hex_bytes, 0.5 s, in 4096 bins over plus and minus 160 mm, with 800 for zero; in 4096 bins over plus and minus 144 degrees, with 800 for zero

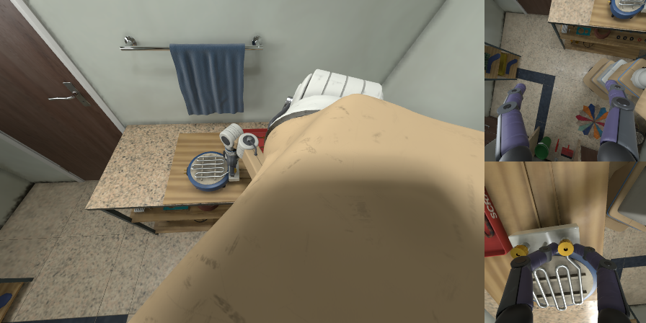R -31 663 407, 0 100 -1, -12 -1 -99, 20, tips 0 -18 146, 0 19 146. L -360 197 -197, -25 90 35, 94 15 29, 126, tips 0 75 146, 0 -74 147. Base. Head -63 55. Camera 787, 1 82 57, 100 -2 0

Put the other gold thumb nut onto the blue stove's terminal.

7FE7EF8007FE7FAB48F7A80084B7E180077C7CC7FC7FE7FF800800800000800800800800800800800800800800800
